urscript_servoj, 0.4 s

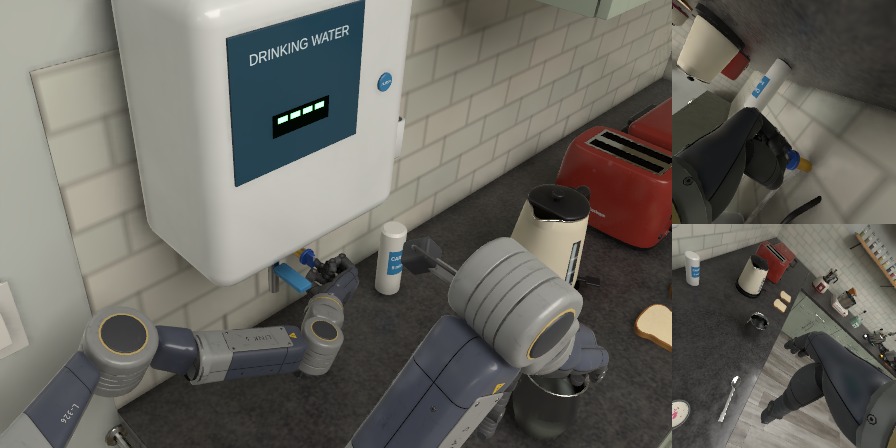R joints -32 109 29 53 -52 -113 -10, 575 -94 420, 0 0 -100, 100 0 0, 96, tips 15 -12 123, 21 106 124, 4 106 125, -13 107 122, -28 104 102. L joints 23 87 -114 42 13 -55 1, 776 417 142, 27 96 7, -92 24 30, 0, tips 21 -44 80, 17 -51 125, 6 -44 74, -10 -40 66, -22 -38 60. Torso joints 577. Camera 142 -247 932, 57 56 -60, 72 -69 4
servoj([-0.5573, 1.9003, 0.5106, 0.9318, -0.9094, -1.9657, -0.1686]) # right
rq_move(0) # right
set_thumb([0.015, -0.012, 0.123]) # right
set_index([0.021, 0.106, 0.124]) # right
set_middle([0.004, 0.106, 0.125]) # right
set_ring([-0.013, 0.107, 0.122]) # right
set_little([-0.028, 0.104, 0.102]) # right
servoj([0.3978, 1.5156, -1.9933, 0.7268, 0.2201, -0.9638, 0.0130]) # left
rq_move(255) # left
set_thumb([0.021, -0.044, 0.080]) # left
set_index([0.017, -0.051, 0.125]) # left
set_middle([0.006, -0.044, 0.074]) # left
set_ring([-0.010, -0.040, 0.066]) # left
set_little([-0.022, -0.038, 0.060]) # left
set_torso([0.577])

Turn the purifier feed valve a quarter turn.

servoj([-0.5606, 1.9001, 0.5078, 0.9379, -0.9107, -1.9695, -0.1707]) # right
servoj([0.4120, 1.5393, -1.9884, 0.7773, 0.2924, -1.0200, -0.1228]) # left
set_index([0.018, -0.046, 0.124]) # left
set_middle([0.006, -0.044, 0.075]) # left
set_ring([-0.010, -0.040, 0.067]) # left
